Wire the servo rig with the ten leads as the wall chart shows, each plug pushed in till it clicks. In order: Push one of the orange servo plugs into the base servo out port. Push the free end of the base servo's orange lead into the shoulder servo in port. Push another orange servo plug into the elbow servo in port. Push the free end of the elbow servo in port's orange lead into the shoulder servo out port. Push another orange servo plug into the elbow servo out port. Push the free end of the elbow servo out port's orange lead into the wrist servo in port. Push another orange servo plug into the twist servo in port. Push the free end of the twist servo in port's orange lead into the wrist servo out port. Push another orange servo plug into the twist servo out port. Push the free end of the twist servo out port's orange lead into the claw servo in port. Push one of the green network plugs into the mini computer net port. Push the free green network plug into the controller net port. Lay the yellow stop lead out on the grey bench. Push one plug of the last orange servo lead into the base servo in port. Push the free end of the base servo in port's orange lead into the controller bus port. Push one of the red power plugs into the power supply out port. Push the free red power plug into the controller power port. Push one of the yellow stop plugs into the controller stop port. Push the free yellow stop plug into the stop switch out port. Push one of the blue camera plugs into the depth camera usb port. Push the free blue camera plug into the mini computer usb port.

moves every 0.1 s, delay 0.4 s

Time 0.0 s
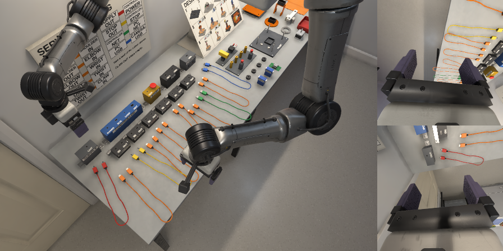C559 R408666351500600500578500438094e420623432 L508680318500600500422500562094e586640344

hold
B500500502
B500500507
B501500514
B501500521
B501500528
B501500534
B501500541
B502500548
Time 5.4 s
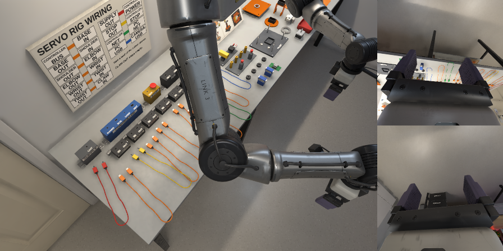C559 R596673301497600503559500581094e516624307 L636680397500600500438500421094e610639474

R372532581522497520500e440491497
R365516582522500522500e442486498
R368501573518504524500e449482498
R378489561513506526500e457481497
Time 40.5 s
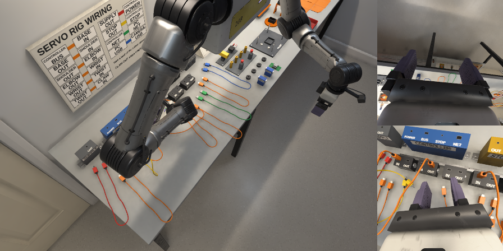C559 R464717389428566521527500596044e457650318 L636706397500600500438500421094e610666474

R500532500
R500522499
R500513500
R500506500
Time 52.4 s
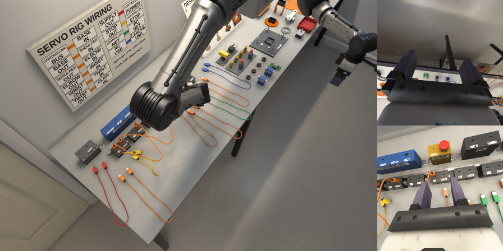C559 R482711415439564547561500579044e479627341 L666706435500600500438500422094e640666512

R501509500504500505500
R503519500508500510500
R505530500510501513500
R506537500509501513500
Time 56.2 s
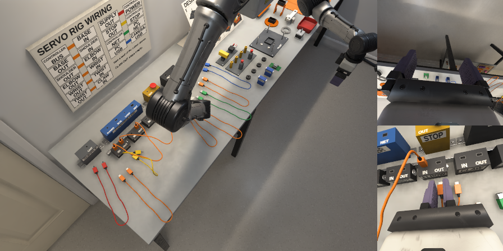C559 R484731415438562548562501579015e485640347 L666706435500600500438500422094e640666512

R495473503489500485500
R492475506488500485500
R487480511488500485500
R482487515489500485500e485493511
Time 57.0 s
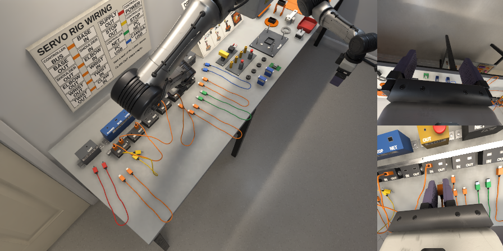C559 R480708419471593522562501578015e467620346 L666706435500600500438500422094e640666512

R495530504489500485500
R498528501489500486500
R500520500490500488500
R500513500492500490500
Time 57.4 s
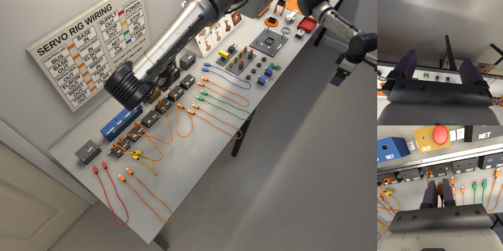C559 R472712426492600506562500579015e462623354 L666706435500600500438500422094e640666512

hold
hold
hold
hold
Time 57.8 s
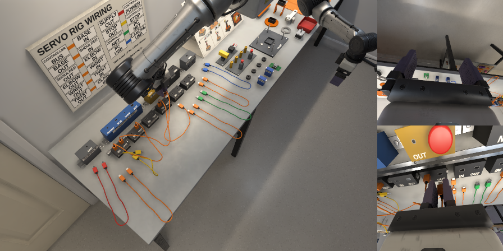C559 R470723427512599490562500578015e459630365 L666706435500600500438500422094e640666512

R500500500
hold
hold
hold
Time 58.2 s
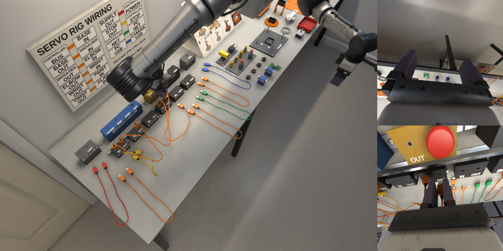C559 R470724427517598487562500578015e459631367 L666706435500600500438500422094e640666512

R499506500495500494500
R498511501491500489500
R497513503490500487500
R498512502491500488500e501515522
R499509501494500492500
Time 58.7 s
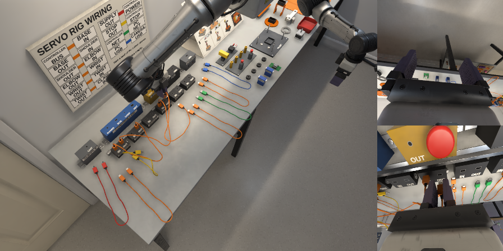C559 R470724426517598486562500578015e459631367 L666706435500600500438500422094e640666512

R501507500
R500505500
R500506499
R500506500
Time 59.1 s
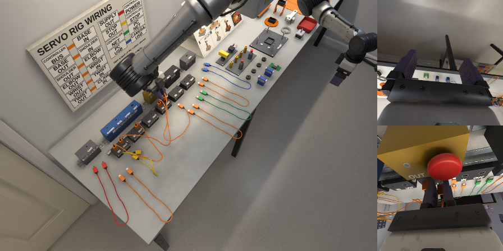C559 R469730427534590473562500578015e458636375 L666706435500600500438500422094e640666512

R500506500
R500507500
R500508500
R500507500
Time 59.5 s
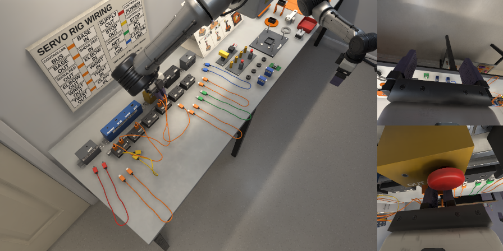C559 R469732427535589472562500578015e459638377 L666706435500600500438500422094e640665512

hold
hold
R500503500501500501514
R500501500501500501507
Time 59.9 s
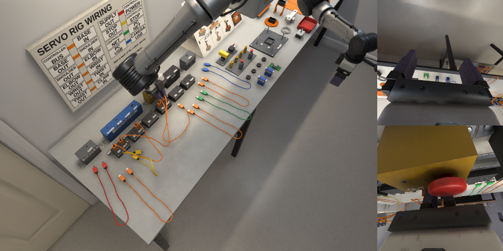C559 R469733427536589472562500579015e459639378 L666706435500600500438500422094e640665512

hold
hold
R501500500
R500499500500500501500
hold
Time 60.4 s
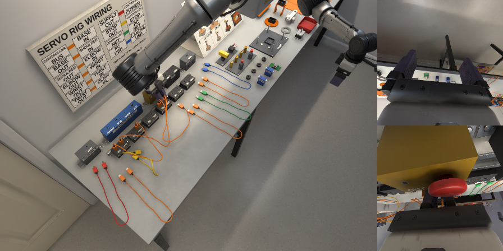C559 R469733427536589472562500579015e459639379 L666706435500600500438500422094e640666512

hold
hold
R500497501502500502500
R500493501504500505500
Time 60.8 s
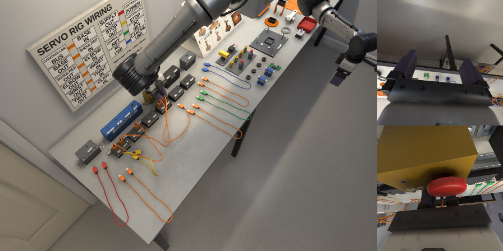C559 R469733427535589472562500579022e459639378 L666706435500600500438500422094e640666512

R500487500507500509500
R499481500510500513500
R499476500512500515500
R500474500513500516500
R502474499513500516500
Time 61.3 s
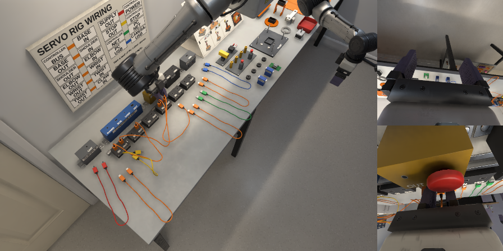C559 R469732428532591475562500578022e459637377 L666706435500600500438500422094e640666512

R506475499512500516522e508486473
R510477499512500516500
R516481498512500515500
R519486497512500515500
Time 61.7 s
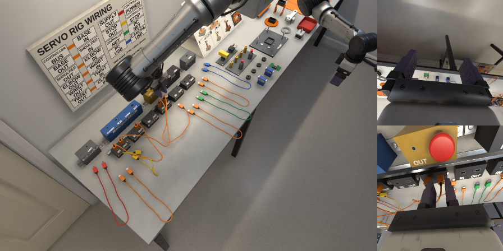C559 R469722428512599490562500578022e459629366 L666706435500600500438500422094e640666512

R522491496512500516500
R524497496513500516500
R523501496513500516500
R521506496513501516500
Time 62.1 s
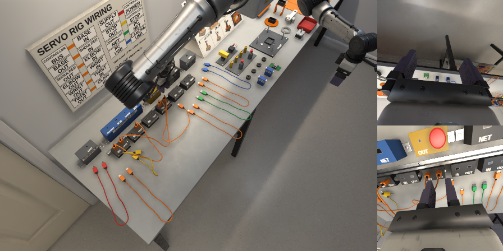C559 R474712427487599510562500578034e463624353 L666706435500600500438500422094e640666512

R519510497512501516500
R516513497512500516500
R511514498512500516500
R507511498511500514500e521516497
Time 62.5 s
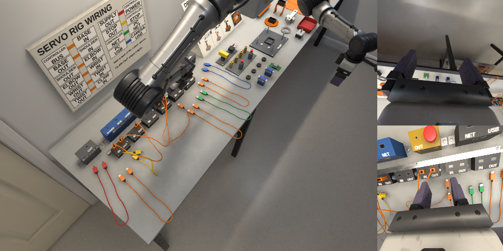C559 R482711425468591525562500579044e469626349 L666706435500600500438500422094e640666512

R503507499509500511500e516512497
R501503499505500506500
hold
hold
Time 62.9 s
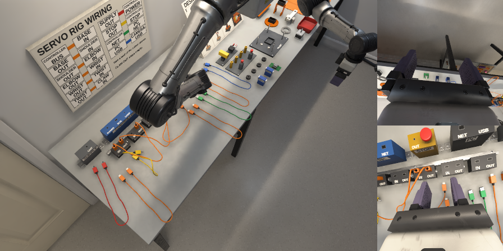C559 R489716424447574542562500578044e480636347 L666706435500600500438500422094e640666512

hold
hold
R499509500503501505481
R499519500507501509500
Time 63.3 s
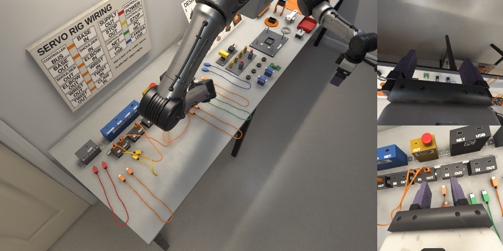C559 R490717423442567546562500578044e482637346 L666706435500600500438500422094e640666512

R502531499508501511500
R502537499508501510500
R501537500505501506500
R500531500
R499521500
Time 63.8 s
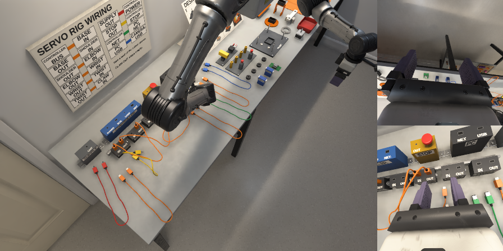C559 R489721423438561550563500578044e484640348 L666706435500600500438500422094e640666512

R500513499
R500506499
hold
hold
